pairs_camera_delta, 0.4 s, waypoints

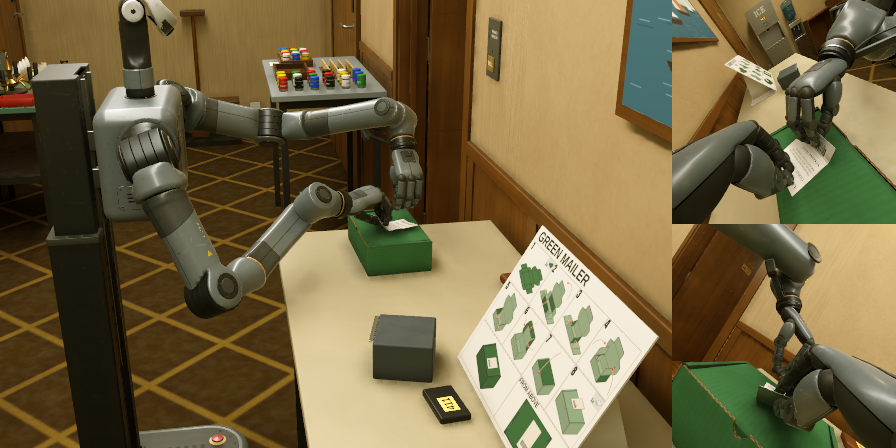R 102 -15 1973, 44 59 68, 70 -69 15, 0, tips 16 37 122, 24 53 125, 6 54 124, -13 48 120. L 158 -50 2016, -8 94 33, -27 -34 90, 0, tips 17 -42 123, 24 -54 124, 6 -51 124, -13 -51 121. Base. Camera 1605, -2 -93 -36

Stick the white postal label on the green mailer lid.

R: position x=+3 y=-2 z=+0 rotation rx=+0.1 ry=+0.0 rz=+0.0 grip=+19 thumb thumb_x=+1 thumb_y=-12 thumb_z=+1 index index_x=+1 index_y=+10 index_z=+0 middle middle_x=+0 middle_y=+7 middle_z=+0 ring ring_x=-1 ring_y=+11 ring_z=+0 | L: position x=+6 y=+27 z=-20 rotation rx=+0.0 ry=+0.0 rz=-0.1 grip=+1 thumb thumb_x=+0 thumb_y=-4 thumb_z=-1 index index_x=+0 index_y=+2 index_z=-1 middle middle_x=+0 middle_y=+2 middle_z=-1 ring ring_x=+0 ring_y=+0 ring_z=+0 | base forward=+0 left=+0 turn_left=+0.0
